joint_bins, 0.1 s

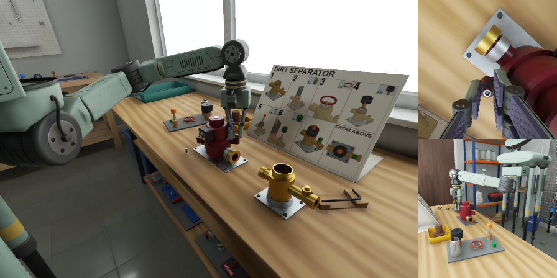R joints -35 97 80 103 81 99 85, 694 -147 95, 0 0 -100, -42 91 0, 14. Torso joints 614. Base. Camera 178 -501 390, 65 61 -45, 65 -75 -7

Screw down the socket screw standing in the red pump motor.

129 130 130 127 126 126 88 30 128 128 128 128
